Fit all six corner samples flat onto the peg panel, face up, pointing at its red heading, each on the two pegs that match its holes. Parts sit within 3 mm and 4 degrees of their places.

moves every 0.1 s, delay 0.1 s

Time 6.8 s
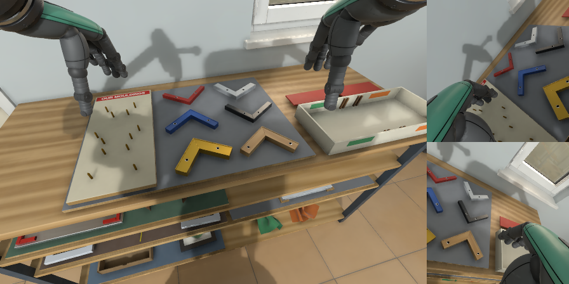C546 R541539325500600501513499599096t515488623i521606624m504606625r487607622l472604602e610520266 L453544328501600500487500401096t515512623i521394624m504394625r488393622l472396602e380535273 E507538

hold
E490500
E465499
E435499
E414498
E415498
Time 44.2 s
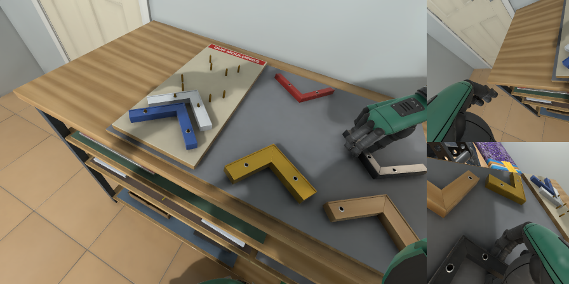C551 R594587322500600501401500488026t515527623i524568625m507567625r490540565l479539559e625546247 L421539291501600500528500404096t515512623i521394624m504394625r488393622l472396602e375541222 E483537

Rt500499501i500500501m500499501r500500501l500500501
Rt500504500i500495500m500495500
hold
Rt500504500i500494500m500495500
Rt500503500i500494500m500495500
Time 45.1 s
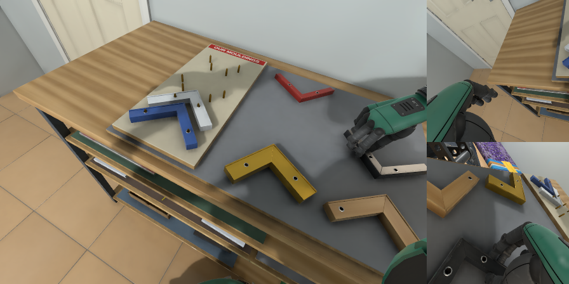C551 R594587322500600501401500488017t515529625i524561626m506561625r490540566l478539560e625546247 L421539291501600500528500404096t515512623i521394624m504394625r488393622l472396602e375541222 E483537

Rt502521493i498491497m499491496r500500497l501500497
Rr500500497
Ri499490497m499490496r500500497l501500498
Rr500500497l500500498
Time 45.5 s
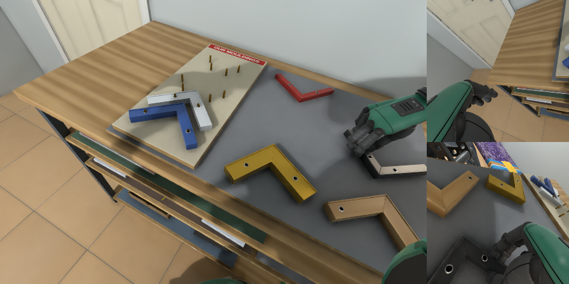C551 R594587322500600501401500488015t515531624i523561626m506561625r490540562l479540556e625546247 L421539291501600500528500404096t515512623i521394624m504394625r488393622l472396602e375541222 E483537

Rr500500497l500500498
R500499500
R500494500m500491496r500501497l500501498
R500487500
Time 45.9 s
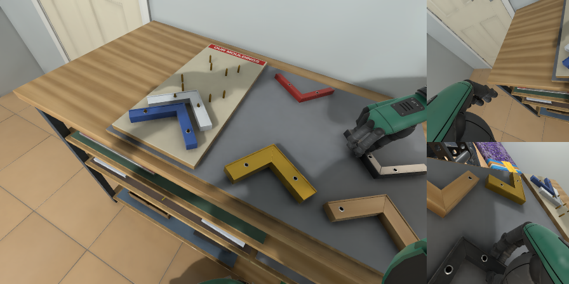C551 R594587322500600501401500488015t515531624i524561626m506561625r490540559l479540554e625546247 L421539291501600500528500404096t515512623i521394624m504394625r488393622l472396602e375541222 E483537

R499480500500501500500
R497476502500503500500r500501499l500501498
R492475506500508500500e500499504
R486477510499514500500e499502505
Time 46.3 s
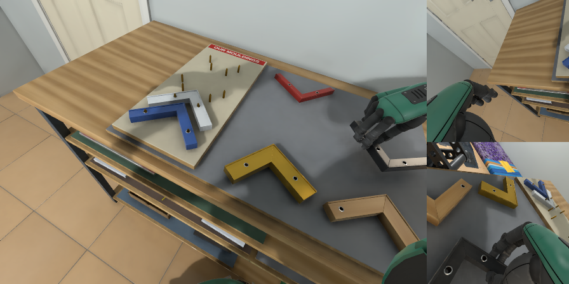C551 R593578323500600501400500491015t515531624i524561626m507561625r490541557l478541552e625545247 L421539291501600500528500404096t515512623i521394624m504394625r488393622l472396602e375541222 E483537

R479485516499523499500r500502499
R473491521500530499500
R469497523500534500500
R468499524501535500500
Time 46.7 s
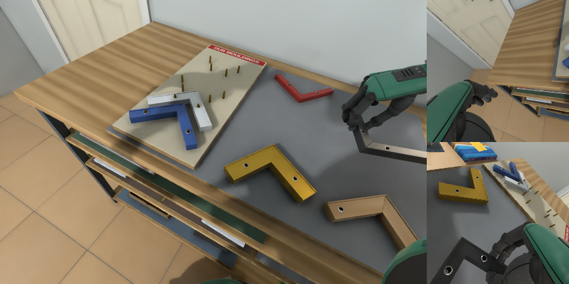C551 R584573330501600500404501526015t515531624i524561626m507561625r490543556l478541551e625545249 L421539291501600500528500404096t515512623i521394624m504394625r488393622l472396602e375541222 E483537

R469501524501535500500e500496505
R469500524501535500500e500494509
R469500524500535500500e499490516
R468500524500535500500
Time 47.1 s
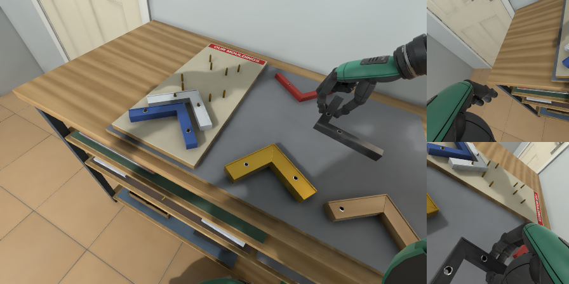C551 R571572340501600499428501570015t515531624i524561626m507561625r490543556l478541551e625542251 L421539291501600500528500404096t515512623i521394624m504394625r488393622l472396602e375541222 E483537

R468500524501535500500
R469501524501535500500
R469501524501535500500
R469501524501535500500
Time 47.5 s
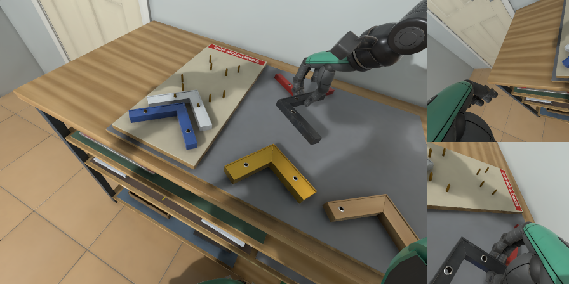C551 R558572350500600498470502596015t515531624i524561626m507561625r490543556l478541551e623534263 L421539291500600500528500404096t515512623i521394624m504394625r488393622l472396602e375541222 E483537

R468500524501535500500
R469500524500535500500e463468551
R469500524500535500500e456469551
R469500524501535500500e450474548
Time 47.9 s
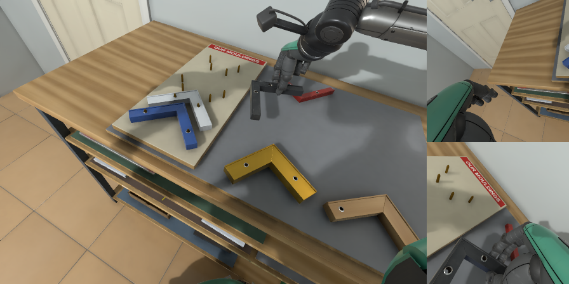C551 R545573361499600498520502598015t515531624i524561626m507561625r490543556l478541551e612522283 L421539291500600500528500404096t515512623i521394624m504394625r488393622l472396602e375541222 E483537

R469501524501535500500t503520493e444480544
R469500524500535500500
R470500524500535500500
R469500524501535500500
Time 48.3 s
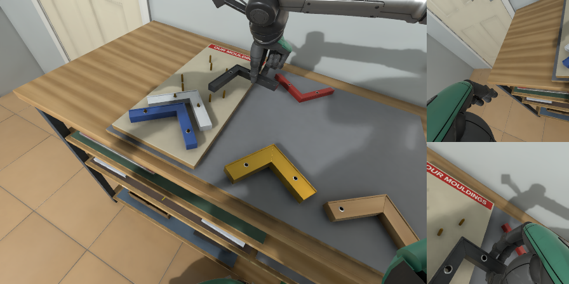C551 R533573371498600499565502576015t516531624i524561626m507561625r490543556l478541551e590513302 L421539291500600500528500404096t515512623i521394624m504394625r488393622l472396602e375541222 E483537

R470502522501533500500
R472505520501530500500
R478506516501523500500
R486507511500516500500
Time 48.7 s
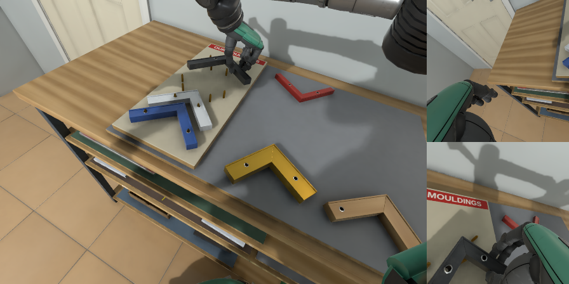C551 R521574380498600500592502539015t516531624i524561626m507561625r490543556l478541551e564516312 L421539291500600500528500404096t515512623i521394624m504394625r488393622l472396602e375541222 E483537

R494503506500508500500
R499501502501503500500
hold
hold
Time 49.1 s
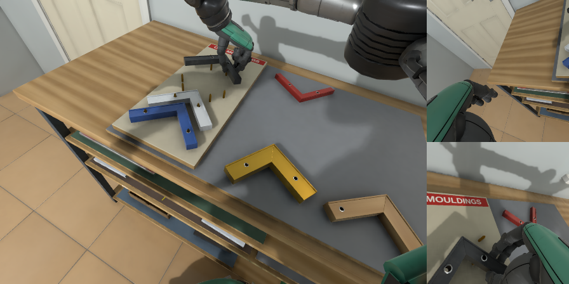C551 R518576382498600501596501529015t516531624i524561626m507561625r490543556l478541551e553519313 L421539291501600500528500404096t515512623i521394624m504394625r488393622l472396602e375541222 E483537

R500498500501499500500
R500498500502499499500e501495499
R500500500
R500504499
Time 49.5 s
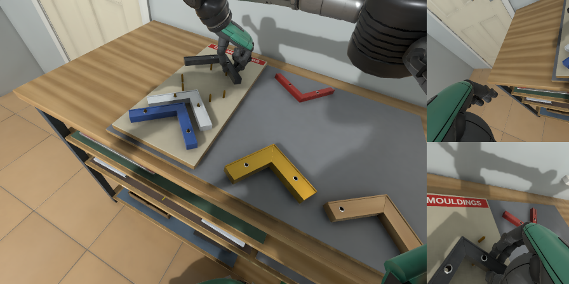C551 R518575382499600503595500530015t516531624i524561626m507561625r490543556l478541551e554518313 L421539291501600500528500404096t515512623i521394624m504394625r488393622l472396602e375541222 E483537

R500506499
R500506500
R500504500
R500501500
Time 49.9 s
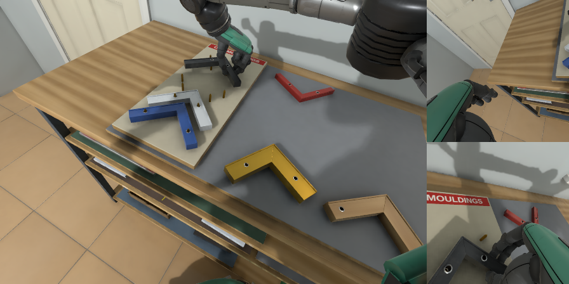C551 R518578382499600503595500530015t516531624i524561626m507561625r490543556l478541551e554519313 L421539291501600500528500404096t515512623i521394624m504394625r488393622l472396602e375541222 E483537

hold
hold
R500504500
R500509499
R500510499
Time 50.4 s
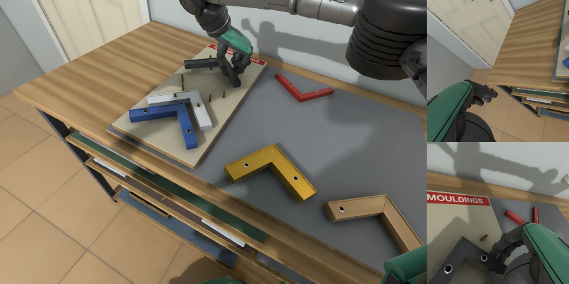C551 R518578382499600503595500530015t516531624i524561626m507561625r490543556l478541551e553519313 L421539291501600500528500404096t515512623i521394624m504394625r488393622l472396602e375541222 E483537

R500507500t502515495i498492497m499493497
R500503500t501505499i499497499m500498499
Rt500499500i500501500m500501500
Rt500499500
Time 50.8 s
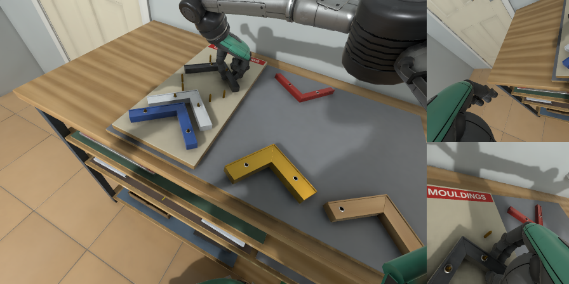C551 R518582382499600503595500530016t516531624i524561626m506561625r490543556l478541551e553521314 L421539291501600500528500404096t515512623i521394624m504394625r488393622l472396602e375541222 E483537

Rt500499500i500502500m500502500
R500500500t500499500i500502500m500502500
hold
hold
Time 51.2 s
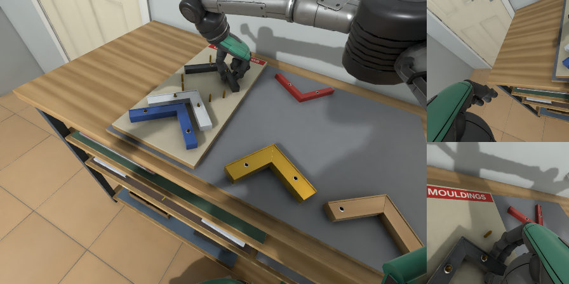C551 R518582382499600503595500530020t516529624i524564626m507564625r490543556l478541551e553521314 L421539291501600500528500404096t515512623i521394624m504394625r488393622l472396602e375541222 E483537

Ri500501500m500501500r500498502l500499501
Rr500498506l501498505
Rr500500505l500499504
Rt499500500r500499503l500499503
Rr500500502l500500502
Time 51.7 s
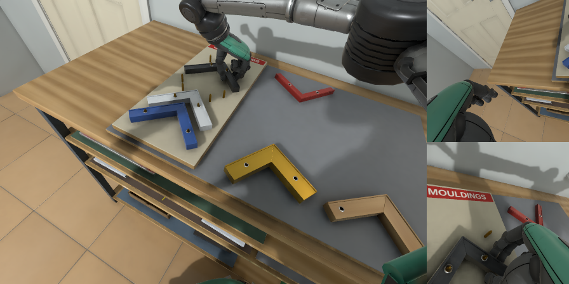C551 R518582382499600503595500530022t516528624i524565626m507565625r490541561l478540555e553521314 L421539291501600500528500404096t515512623i521394624m504394625r488393622l472396602e375541222 E483537

R500498500
R500492500r500500502l501500502
R500484500500499500500t500498500i500502500m500503500r500500502
R502477499500498500500t500493500i500506500m500507500l500500502
R504475498500497500500r499500502l500500502
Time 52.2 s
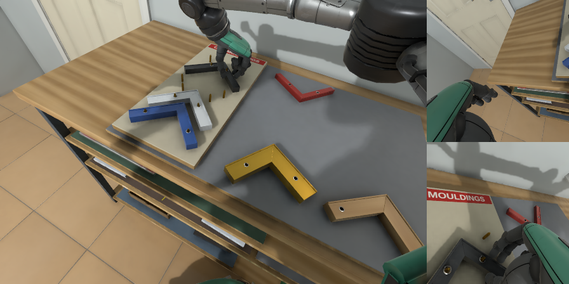C551 R518579382499600503595500530023t515528624i524566626m507566625r490541564l479539558e554520313 L421539291501600500528500404096t515512623i521394624m504394625r488393622l472396602e375541222 E483537

R510480497500492500500t500496500e518484496
R516487496500485500500
R526493493500476500500r500499501
R534497489499469500500
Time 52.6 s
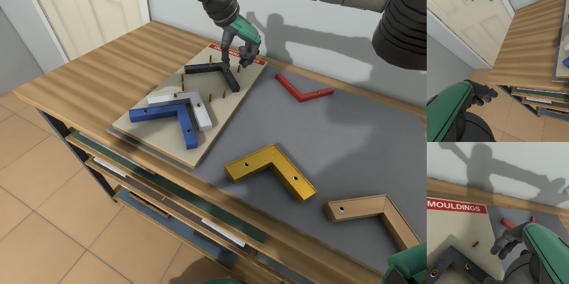C551 R522571381499600503591500542035t515522624i524571626m507572625r490541565l478539559e561514312 L421539291501600500528500404096t515512623i521394624m504394625r488393622l472396602e375541222 E483537

R538499487499465500500
R538500487499464500500
R536500487499464500500e562508465
R536499488500464500500e556512462
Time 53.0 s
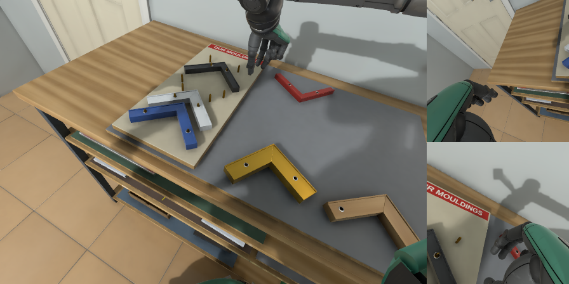C551 R536570376499600501561500579035t515522624i524571626m507572625r490540566l478539559e588514303 L421539291501600500528500404096t515512623i521394624m504394625r488393622l472396602e375541222 E483537

R537499488500464500500e551517459
R538500488499464500500
R538499488499464500500
R538499488500464500500
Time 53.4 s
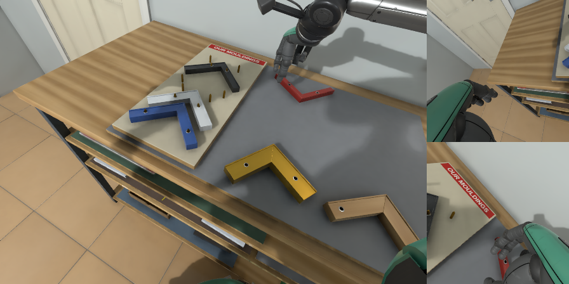C551 R551570371499600500514500599035t515522624i524571626m507572625r490540566l478539559e610520286 L421539291501600500528500404096t515512623i521394624m504394625r488393622l472396602e375541222 E483537

R537499488500464500500
R537500489500464500500
R538499489500464500500
R538500488500463499500
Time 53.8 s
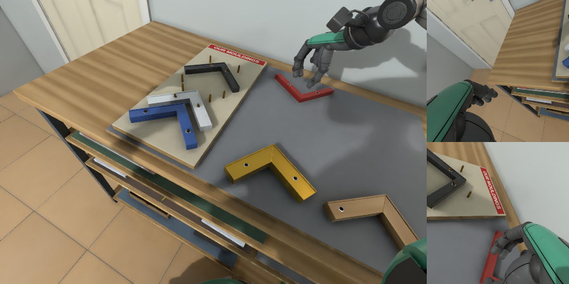C551 R567570366499600500463500593035t515522624i524571626m507572625r490540566l478539559e620529272 L421539291501600500528500404096t515512623i521394624m504394625r488393622l472396602e375541222 E483537

R537499488500463499500
R537499488500463500500
R537499488500463500500
R537500488500463500500
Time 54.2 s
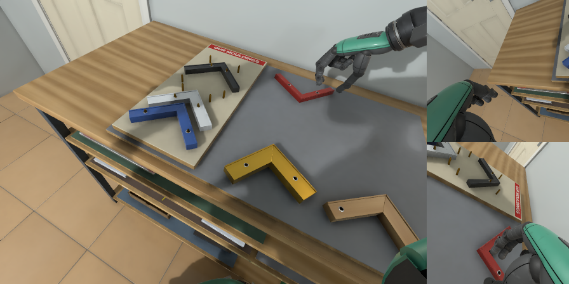C551 R583570361500600500422500562035t515522624i524571626m507572625r490540566l478539559e621531268 L421539291501600500528500404096t515512623i521394624m504394625r488393622l472396602e375541222 E483537

R537500489500463500500
R536500489500464499500
R535500489500465499500e488488523
R532500489500467499500e486487524 Le500502502
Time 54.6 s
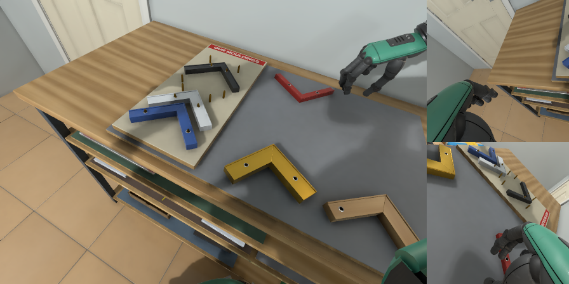C551 R598570356500600501401499515035t515522624i524571626m507572625r490540566l478539559e619529274 L421539291501600500528500404096t515512623i521394624m504394625r488393622l472396602e375541222 E483537

R525499492500474499500
R518500494499483499500
R508499497499491499500
hold
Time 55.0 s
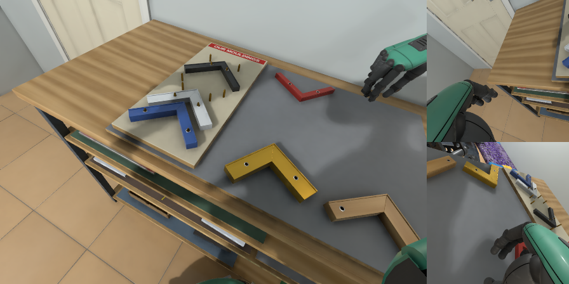C551 R609570352499600502402499478035t515522624i524571626m507572625r490540566l478539559e614525281 L421538291501600500528500404096t515512623i521394624m504394625r488393622l472396602e375541222 E483537

hold
R500500500
hold
B505504505
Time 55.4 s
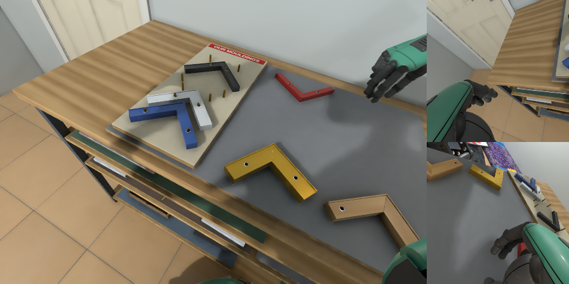C551 R609570352500600501403500476035t515522624i524571626m507572625r490540566l478539559e613524282 L421538291501600500528500404096t515512623i521394624m504394625r488393622l472396602e375541222 E483537

B513510512
B522517520
B529522526
B533526530
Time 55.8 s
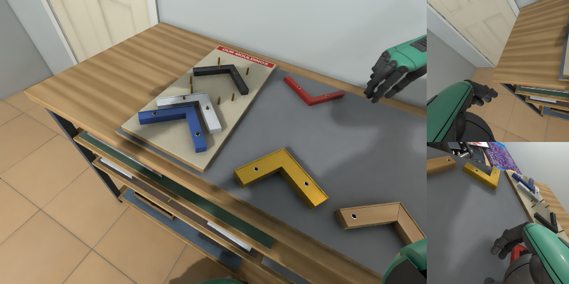C551 R609570352499600501403500476035t515522624i524571626m507572625r490540566l478539559e612525283 L421538291500600501528501404096t515512623i521394624m504394625r488393622l472396602e374541223 E483537

B533526531
B529524528
B523518522
B515512514
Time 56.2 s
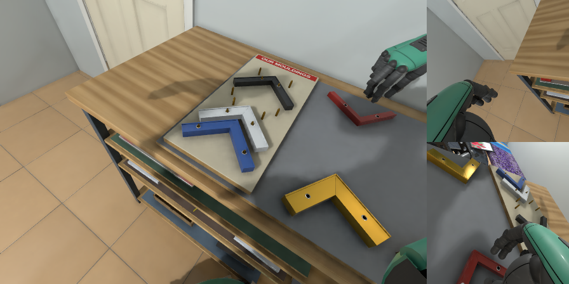C551 R610570352500600501403500476035t515522624i524571626m507572625r490540566l478539559e614524282 L421539291501600500528500404096t515512623i521394624m504394625r488393622l472396602e376541222 E483537

hold
hold
hold
hold
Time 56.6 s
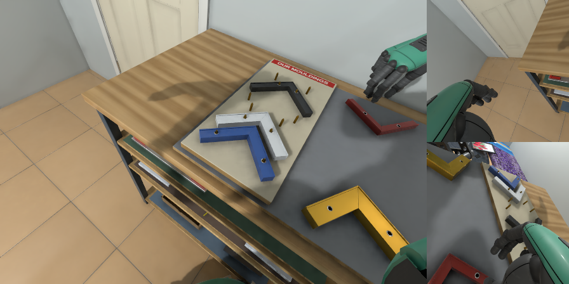C551 R610570352500600501403500476035t515522624i524571626m507572625r490540566l478539559e614524282 L421539291501600500528500404096t515512623i521394624m504394625r488393622l472396602e375541222 E483537

hold
hold
hold
hold
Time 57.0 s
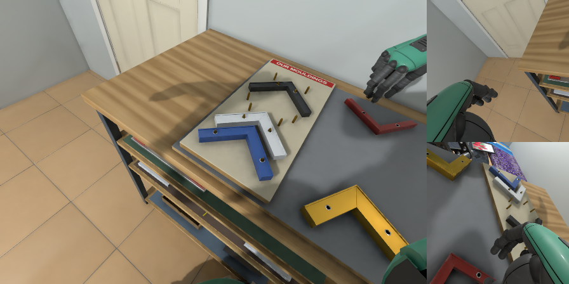C551 R610570352500600501403500476035t515522624i524571626m507572625r490540566l478539559e614524282 L421539291501600500528500404096t515512623i521394624m504394625r488393622l472396602e375541222 E483537

hold
hold
R500501500
R500507501
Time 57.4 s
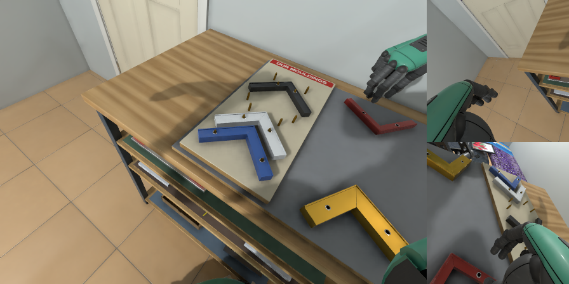C551 R610570352500600501403500476035t515522624i524571626m507572625r490540566l478539559e613524282 L421538291501600500528500404096t515512623i521394624m504394625r488393622l472396602e375541222 E483537

R500514502
R500518503
R501518503499499500500
R501517503
